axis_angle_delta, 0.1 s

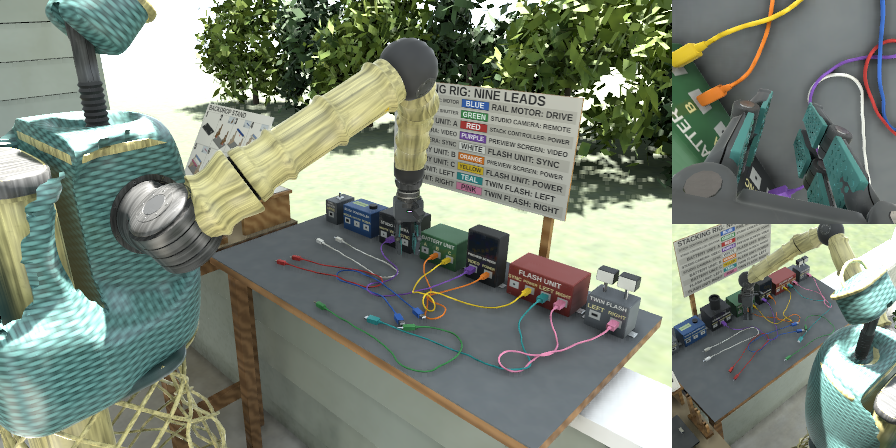R 800 -167 76, 0 -1 -100, -72 69 -1, 35. Base. Camera -338 -1051 739, 64 67 -38, 71 -70 -2

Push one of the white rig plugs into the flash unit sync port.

position: -0.1 6.5 -0.1; rotation: 0.03 0.00 1.00 9.0
base: 0.0 0.0 0.0
